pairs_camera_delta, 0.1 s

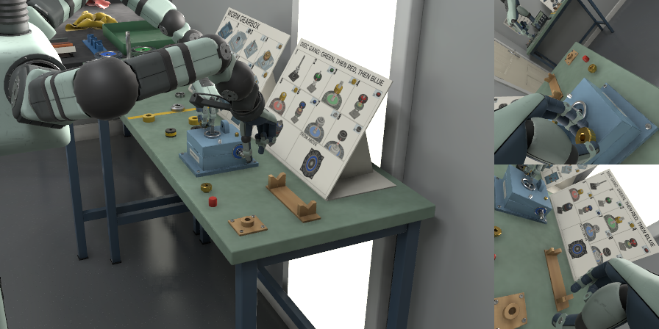R 16 -23 1307, -1 91 41, 52 -35 78, 20, tips 13 16 105, 13 62 105, 5 37 62, -9 34 55. L -109 -111 1680, -1 91 42, -46 -37 81, 18, tips 16 -23 104, 20 -53 105, 5 -54 105, -8 -37 47. Base. Camera 695, 1 -91 -42

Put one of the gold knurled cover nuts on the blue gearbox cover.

R: position x=+1 y=+0 z=+0 grip=-1 thumb thumb_x=+0 thumb_y=+0 thumb_z=+0 index index_x=+0 index_y=+0 index_z=+0 middle middle_x=+0 middle_y=+0 middle_z=+0 ring ring_x=+0 ring_y=+0 ring_z=-1 | L: position x=+3 y=+0 z=+1 rotation rx=-0.2 ry=+21.8 rz=+10.1 grip=-15 thumb thumb_x=-4 thumb_y=-17 thumb_z=-5 index index_x=-1 index_y=+4 index_z=-1 middle middle_x=+0 middle_y=+7 middle_z=-3 ring ring_x=+0 ring_y=+0 ring_z=+0 | base forward=+0 left=+0 turn_left=+0.0
